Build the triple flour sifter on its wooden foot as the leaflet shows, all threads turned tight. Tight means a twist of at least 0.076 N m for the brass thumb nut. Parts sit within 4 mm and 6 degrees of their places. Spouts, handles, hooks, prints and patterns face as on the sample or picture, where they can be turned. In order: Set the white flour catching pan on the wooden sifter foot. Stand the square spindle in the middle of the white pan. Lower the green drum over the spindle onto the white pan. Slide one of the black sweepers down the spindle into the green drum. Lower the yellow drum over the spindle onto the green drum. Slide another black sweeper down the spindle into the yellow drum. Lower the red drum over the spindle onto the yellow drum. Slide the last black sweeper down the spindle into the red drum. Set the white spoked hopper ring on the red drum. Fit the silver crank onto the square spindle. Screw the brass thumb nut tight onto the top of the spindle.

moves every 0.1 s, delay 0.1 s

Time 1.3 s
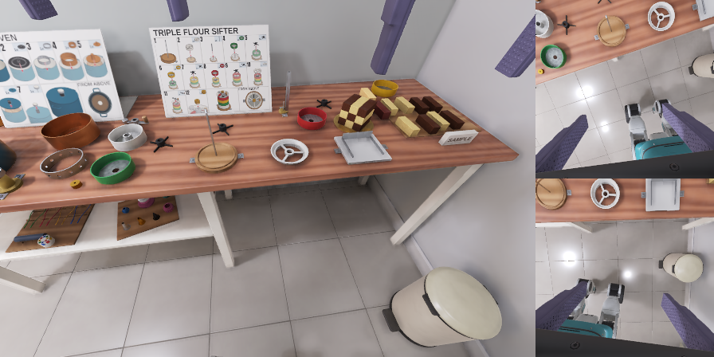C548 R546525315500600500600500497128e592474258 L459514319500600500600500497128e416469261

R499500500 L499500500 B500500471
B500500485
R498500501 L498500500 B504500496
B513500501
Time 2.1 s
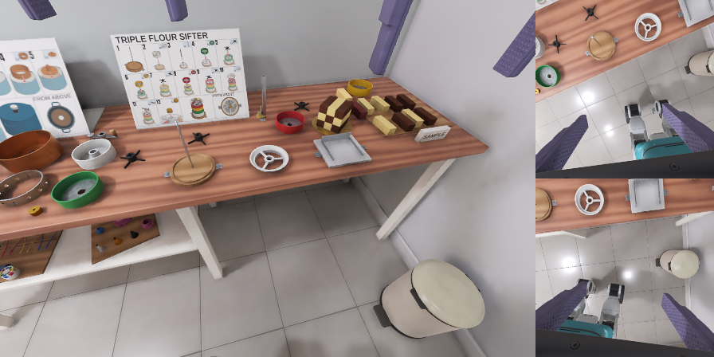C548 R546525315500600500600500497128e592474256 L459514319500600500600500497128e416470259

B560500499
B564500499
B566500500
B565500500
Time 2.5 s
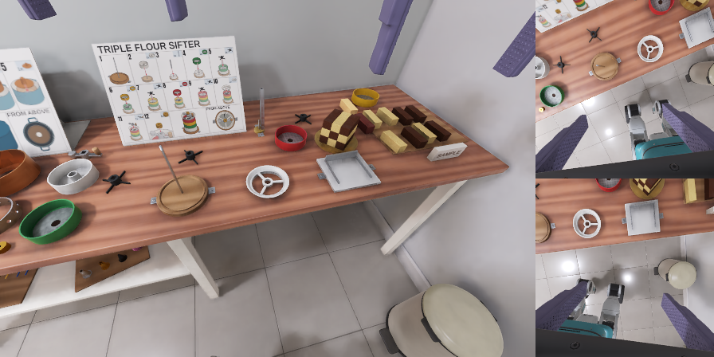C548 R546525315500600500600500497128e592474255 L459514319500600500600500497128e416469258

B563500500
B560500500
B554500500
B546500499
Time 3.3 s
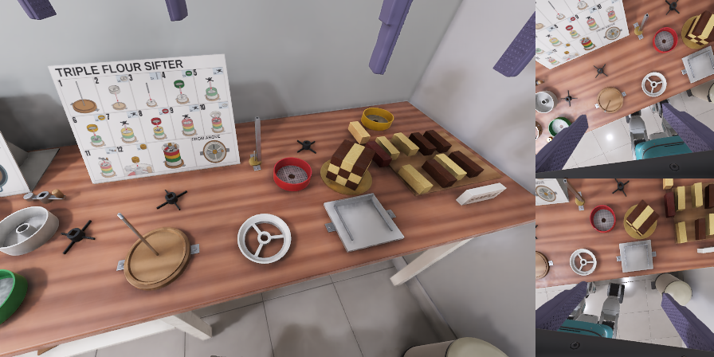C548 R546525315500600500600500497128e592474257 L459514319500600500600500497128e416469260

B500500510
B499500524
L499500500 B500500538
B500500550
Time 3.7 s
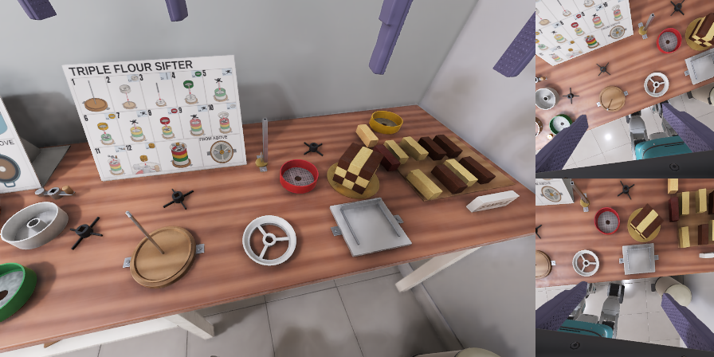C548 R546525315500600500600500497128e593474257 L459514319500600500600500497128e416470263

R499500500 B500500560
R499500500 L499500499 B500500568
B501500572
R499500501 L499500500 B501500574
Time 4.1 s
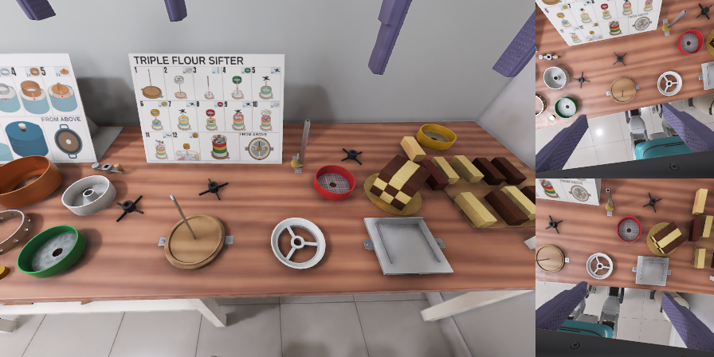C548 R545525315500600500600500497128e593474256 L458514318500600500600500497128e417470264

B500500573
B500500569
B500500563
B500500554
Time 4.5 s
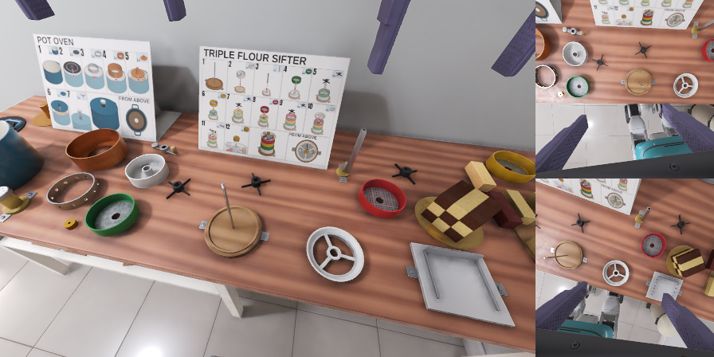C548 R545525316500600500600500497128e593474257 L458514318500600500600500497128e417470263

R501500500 B500500543
R501500499 L501500500 B500500530
B500500516
R502500500 L502500500
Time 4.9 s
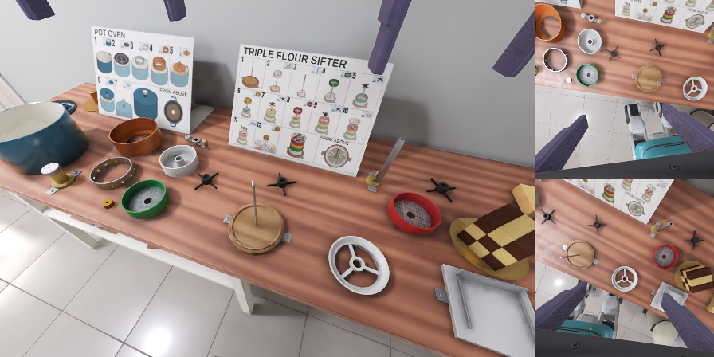C548 R545525315500600500600500497128e592474258 L458514318500600500600500497128e416470262

hold
hold
hold
hold
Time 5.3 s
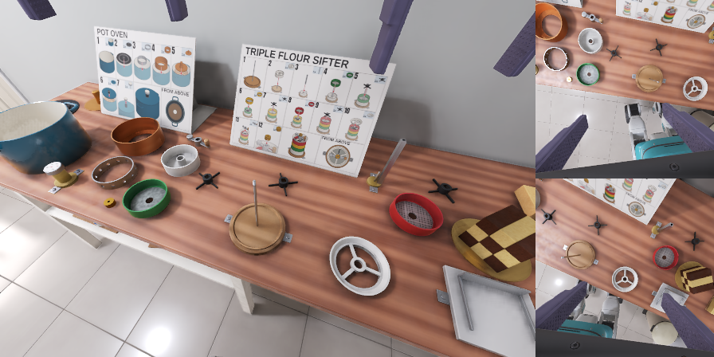C548 R546525315500600500600500497128e592474259 L459514318500600500600500497128e416470261

R510506505502501500460e512508503 L496510508501500500500e491507508
R520513512505503500460e522515504 L492520518503500500500e481515516
R529523519507505500460e529522504 L487531527505500500500e475523521
R533529523508505499500e529522501 L484537532506501500500e475524520
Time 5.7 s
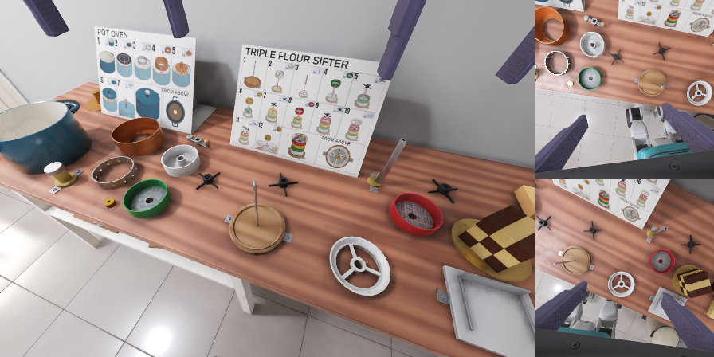C548 R551529319500600505600500494128e597478260 L456520323500600503600500497128e412473265

R532534524509505499500e528524501 L483539534506501499500
R529536525509506498460e526525502 L483539535507500499500
R526539526509506498460e521523502 L483540535507500500500e482523514
R523541526510506498477e516519500 L483539535507501500500e483525515
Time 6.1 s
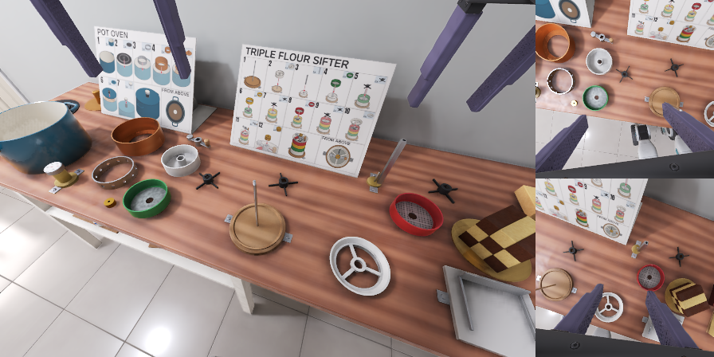C548 R565544330503598518599500485063e609488261 L449537338500599512600500496128e403482272

R519542526510506498500e515521503 L483539535507501499500
R517543525509506498500e513524507 L483539534507500499500
R514544525509506498500e510523509 L483540534507500500500e488526513
R512544525509505498500e508525511 L483540534507500500500e489528514
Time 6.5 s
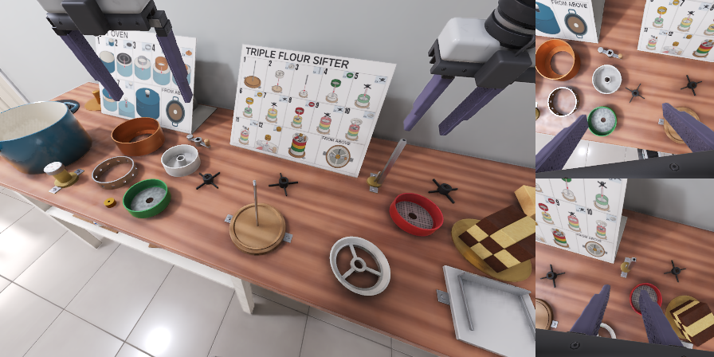C548 R573563341507595531597500476050e616498263 L441554353501598522600500495128e397491277

R510542523509505498500e505522512 L484541532507500500500e491523511
R508538520508505498500e502516511 L485543530507501500500e493520509
R505527515506504498500e501514510 L487544528507501499500e494522509
R504517510504502498500e502515507 L487546526507500499500e492529509
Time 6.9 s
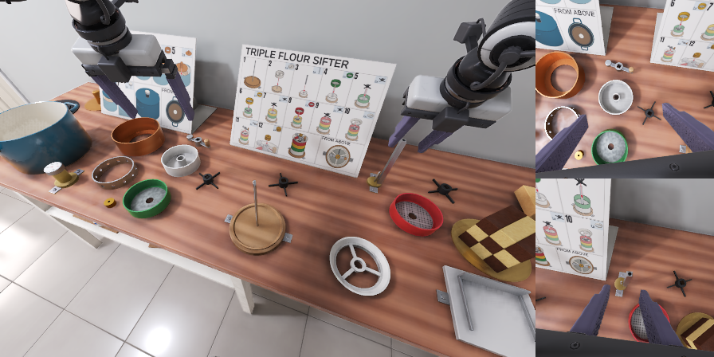C548 R577581351513590541595500469050e618507267 L434573367502595531600500494128e393502283

R502508505 L489548523507500500500e493530509
L491548520507500500500e495525507
L493547515506500499500e496521505
L495544510506500499500
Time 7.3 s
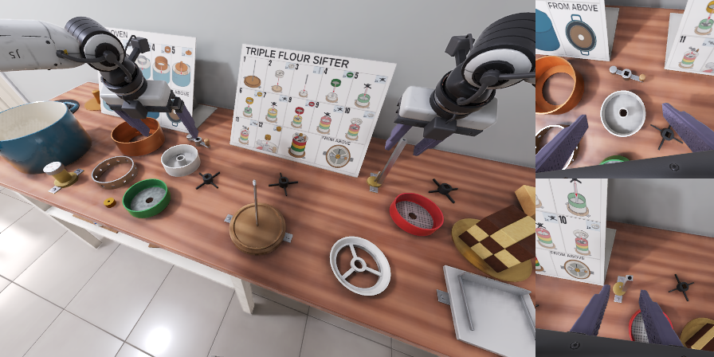C548 R577583352515589543595500468050e618511269 L430594376502592540600500494128e390514286

L498533505505501500500
L500521502503501500500e495516500
L500509501e496512500
L499503500
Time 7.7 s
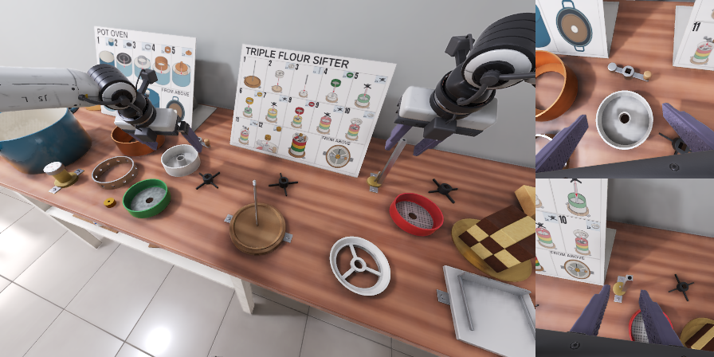C548 R577583352514589543595500468050e618510269 L429606378503589545600500493128e389522288

hold
hold
L499505502
L498510503
L498514502
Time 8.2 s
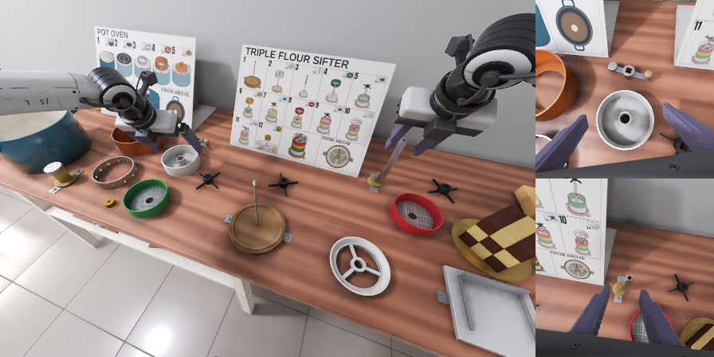C548 R577583352515589543595500468050e618510269 L429607379503589545600500493128e389523288

L499515502
L500518501
L500518500
L499514499
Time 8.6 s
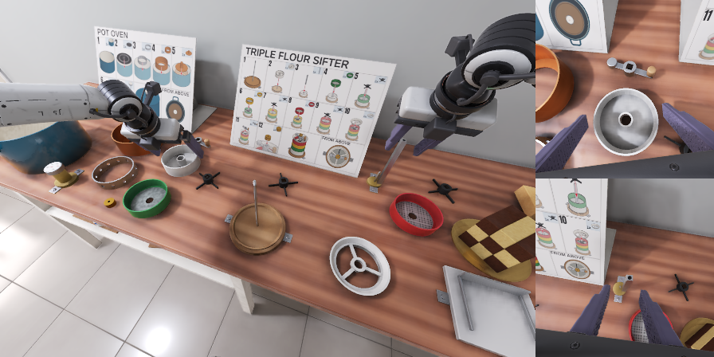C548 R577583352515589543595500468050e618510269 L428614380503589545600500493128e390527290

L500507500
L500503500
hold
hold
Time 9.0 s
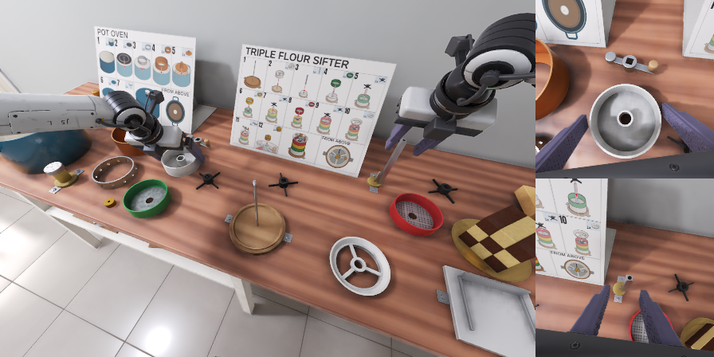C548 R577583352515589543595500468050e618510269 L428618379503589545600500493128e390528290

L500500500500500500478
hold
hold
hold
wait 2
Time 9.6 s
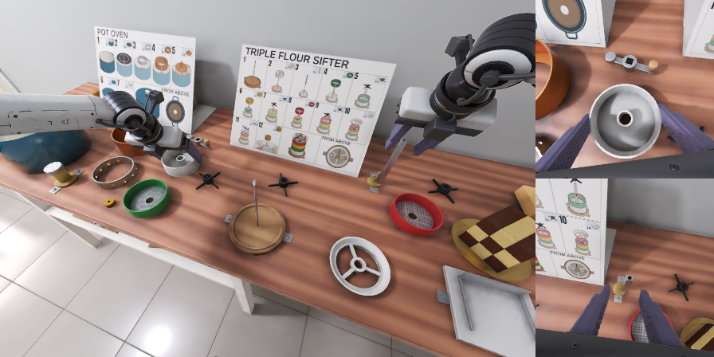C548 R577583352515589543595500468050e618510269 L428618379503589545600500493111e390529290

hold
L500501500500500500495
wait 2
L501488500
L502473498
L508460493
L515455486
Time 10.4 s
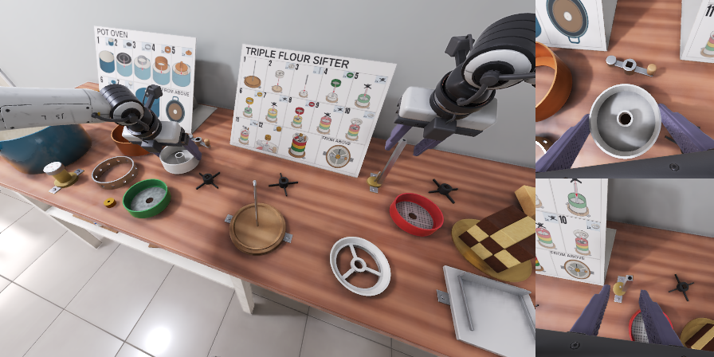C548 R577583352515589543595500468050e618510269 L429613379503589545600500493111e389526289

L522456480e498475491
L527460475
L530464472
R500500500 L532467471
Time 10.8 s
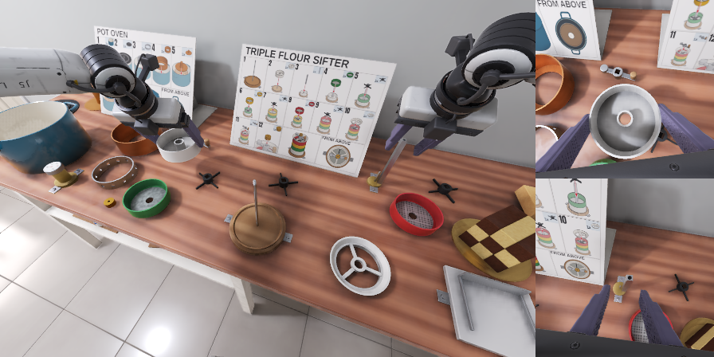C548 R577583352515589543595500468050e618510269 L437594371503589545600500493111e388516285

L534471469
L536472468
L536473468
L535474468e515478500
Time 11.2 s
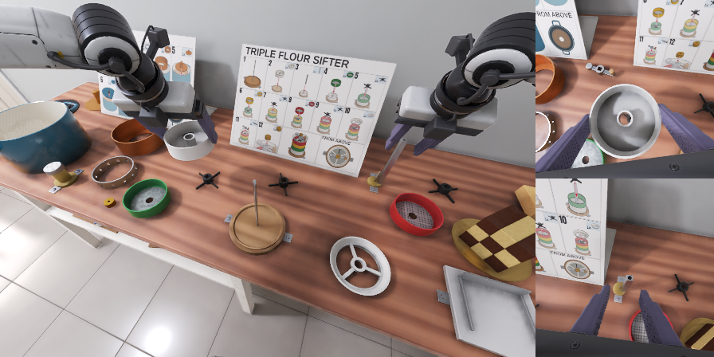C548 R577583352515589543595500468050e618510269 L452581358503589545600500493111e390508284

L535475468e517477500
L536475467e519478500
L536477467e522478501
L537478467
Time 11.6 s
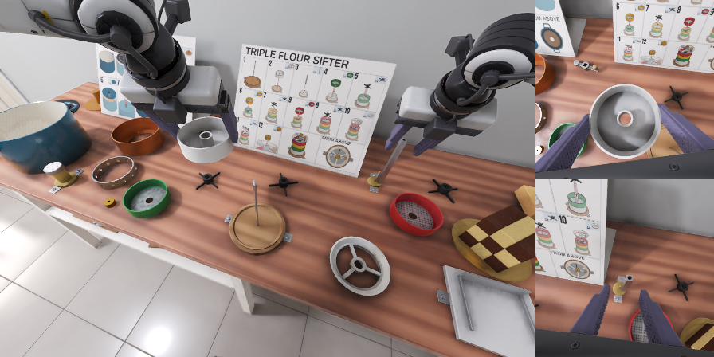C548 R577583352515589543595500468050e618510269 L468570344503589545600500493111e397499284

L538481466
L537487465
L533497469
L527508476
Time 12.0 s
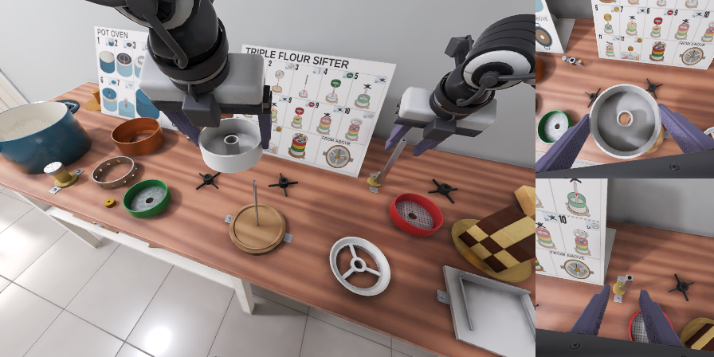C548 R577584352515589543595500468050e618511269 L484562329503589545600500493111e409490285

L517514485e518496503
L508515494
L502510498
hold
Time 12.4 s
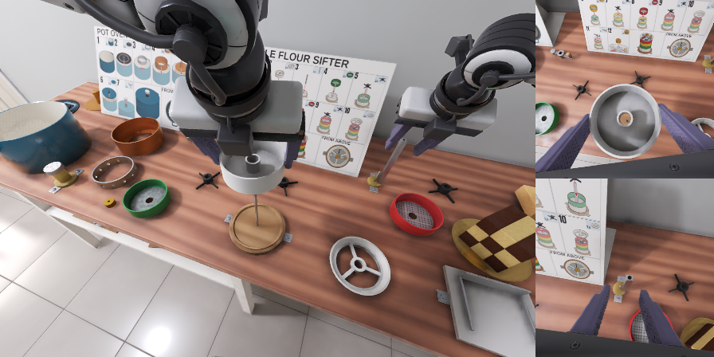C548 R577583352515589543595500468050e618510269 L492566322503589545600500493111e417488286

hold
hold
L500507501
L500516501
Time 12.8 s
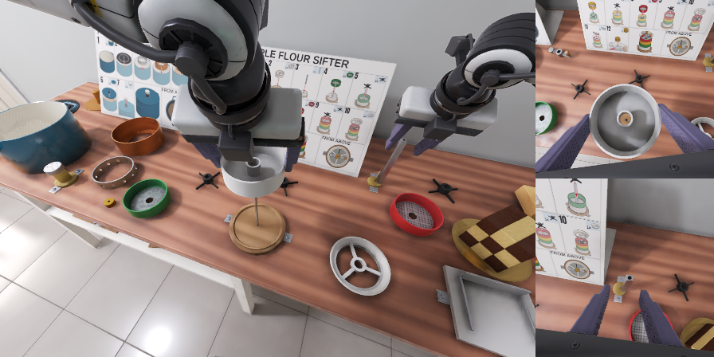C548 R577583352515589543595500468050e618510269 L492568322503589545600500493111e417488287

L500520500
L500519500
L500520500
L500524500
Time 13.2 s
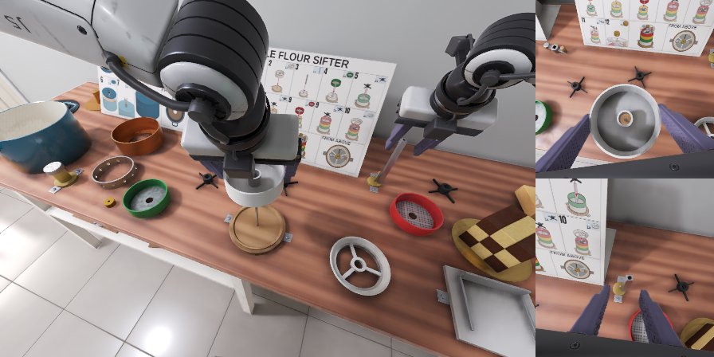C548 R577583352515589543595500468050e618510269 L492576322503589545600500493111e419491289

L500531500e509509509
L500538499
L500541499
L500542500
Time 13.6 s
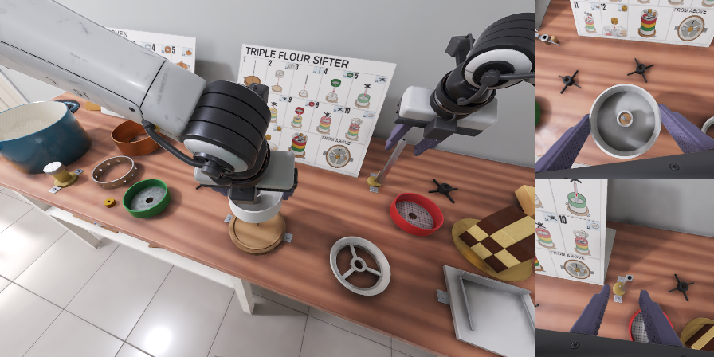C548 R577583352515589543595500468050e618510269 L492591322503589545600500493111e422495294

L500542500
L500540500
L500532500
L500524500e509513507
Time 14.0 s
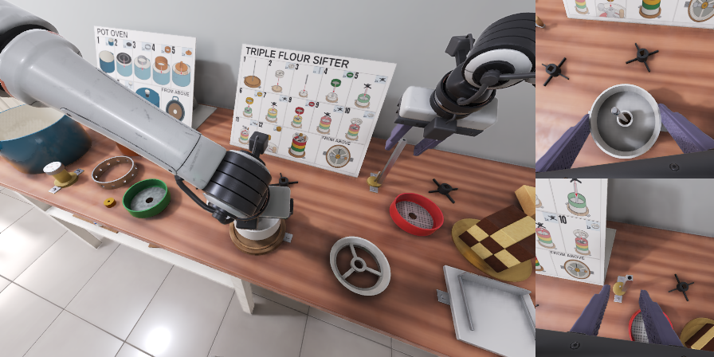C548 R577583352515589543595500468050e618510269 L492609322503589545600500493111e427505300

L500516500
L500510499
L500505499
hold
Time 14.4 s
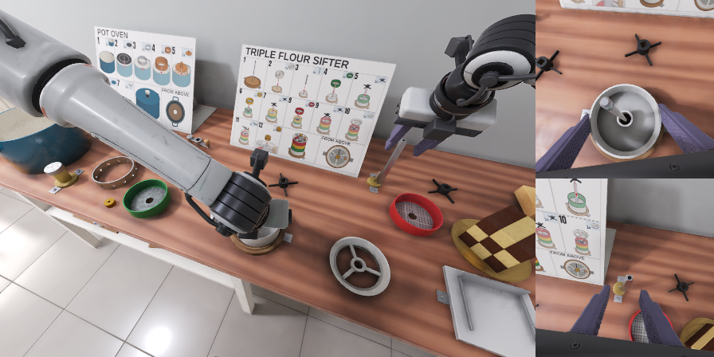C548 R577584352515589543595500468050e618511269 L492615322503589545600500493111e430510303

L500501500
hold
R501501501 L500501500500500500516
R503508504500498500500
R505516508500495500500
R507523511500493500500
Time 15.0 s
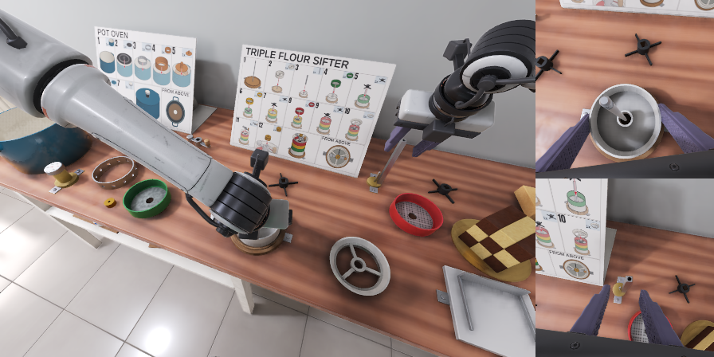C548 R578586354514589543596500470050e619511270 L492615322503589545600500493123e430510303

R507526512500493500500
R506525512500495500500
R504523511
R502519509
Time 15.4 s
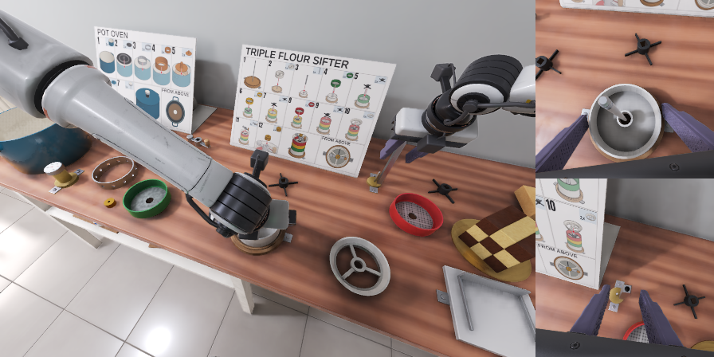C548 R581597359510589544598500479050e619516271 L492615322503589545600500493127e430511303

R501514507501500500460
R501509505501500500460
R501506503500500500460
hold
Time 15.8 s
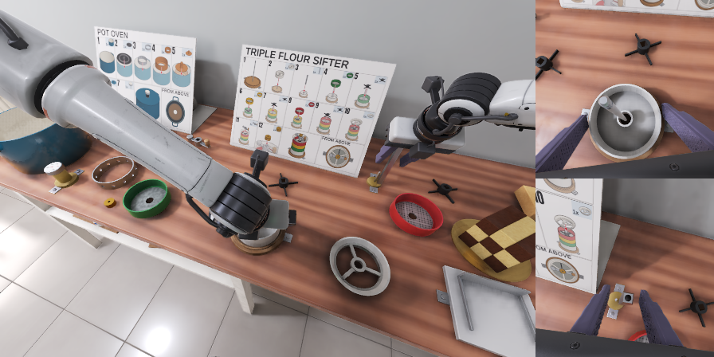C548 R582602362510589544598500479050e618519274 L492615322503589545600500493127e430511303

hold
R500500500500500500475
R500500500
hold
